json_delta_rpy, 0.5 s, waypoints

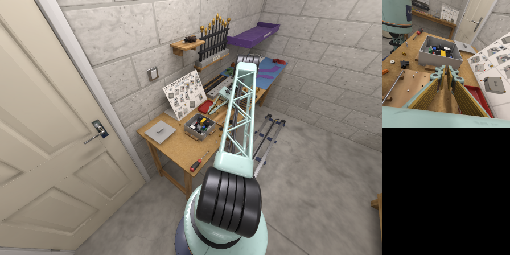R 471 -646 889, 18 87 -45, 98 -11 17, 7. Base. Head -51 47. Camera 30 148 1653, 43 -53 -73, -77 -63 0

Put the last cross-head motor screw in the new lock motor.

{"arm": {"position": {"x": -6.7, "y": 37.8, "z": 45.4}, "rotation": {"roll": -15.3, "pitch": -14.3, "yaw": 28.4}, "grip": 0.00}, "base": {"forward": 0.0, "left": -0.1, "turn_left": 0.0}}
